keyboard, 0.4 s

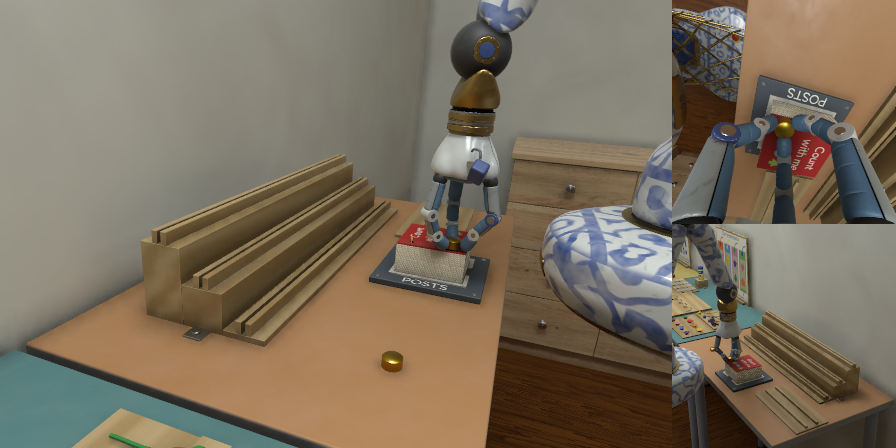R 179 226 639, -1 100 0, -82 -1 58, 19, tips 0 -17 147, 16 9 146, -15 9 145. Base. Camera 301, 1 31 95, 100 -5 0

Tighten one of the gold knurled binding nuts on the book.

> k1 e49 x15
